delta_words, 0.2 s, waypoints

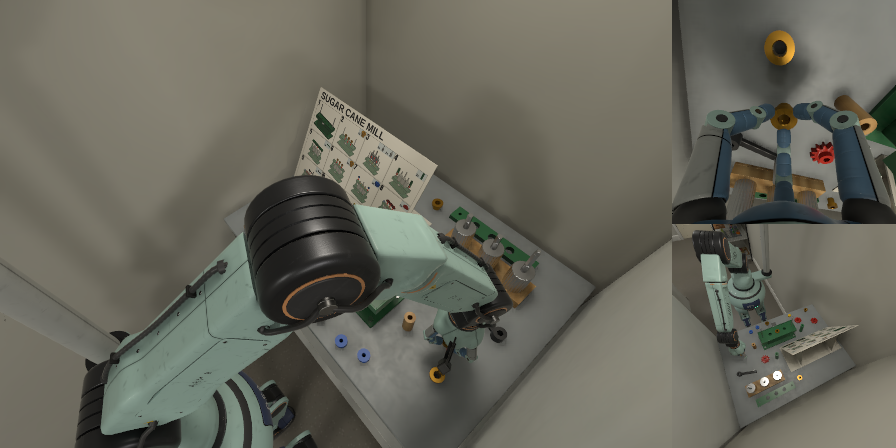R 189 762 220, 1 100 1, -51 0 86, 25, tips 0 -21 145, 18 10 145, -18 10 145. Base. Camera 1659, -6 82 58, 100 7 0

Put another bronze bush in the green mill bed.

R left 40 up 30 near 3 cw 1 close 15t500514493i481489490m519490490 B500500500
